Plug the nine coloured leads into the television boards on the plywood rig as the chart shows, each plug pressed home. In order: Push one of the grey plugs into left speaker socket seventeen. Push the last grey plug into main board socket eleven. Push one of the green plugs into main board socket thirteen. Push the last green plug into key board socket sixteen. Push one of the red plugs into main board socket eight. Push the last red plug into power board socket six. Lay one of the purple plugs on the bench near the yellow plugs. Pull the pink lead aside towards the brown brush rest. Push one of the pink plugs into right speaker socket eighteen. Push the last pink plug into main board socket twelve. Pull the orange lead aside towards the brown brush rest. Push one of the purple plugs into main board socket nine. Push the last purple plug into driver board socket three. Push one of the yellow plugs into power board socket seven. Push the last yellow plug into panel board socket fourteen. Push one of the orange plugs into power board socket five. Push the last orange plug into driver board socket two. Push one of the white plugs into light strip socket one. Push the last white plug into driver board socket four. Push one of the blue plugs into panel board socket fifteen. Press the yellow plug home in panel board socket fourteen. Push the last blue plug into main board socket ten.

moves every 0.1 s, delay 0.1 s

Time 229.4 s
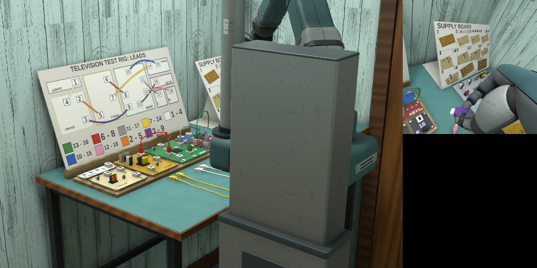C518 R539603729476597505518499598002t517534624i516558626m507545563e561519616

R493449498499473480500t500509497i501489496
R493450498500471479500t500506498i501493498
R493450497503470479500
R493450496506469479500t500507498
R494450494508469479500
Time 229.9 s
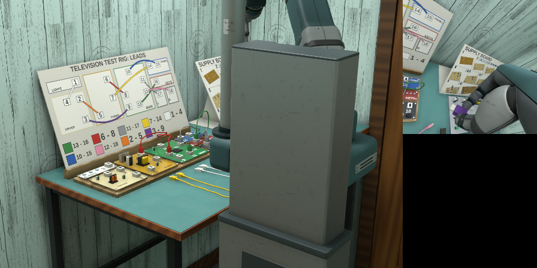C518 R538577728511599505467499595003t516534624i516558626m507545562e560515612

R494450494510470479500
R494451493512473481500
R495452493514475482500
R497464495511483487500
R499482497506492494500
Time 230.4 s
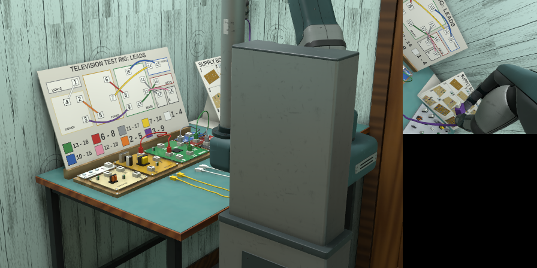C518 R536552726535587535428500570003t516533624i516558626m507545562e559508603

hold
R500501501500500500500
hold
hold
hold
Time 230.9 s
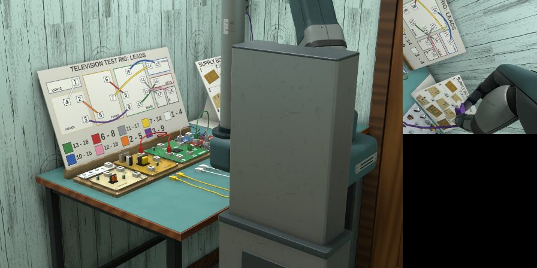C518 R536551726535586536428500569003t516533624i516558626m507545562e559508603

hold
hold
hold
hold
hold
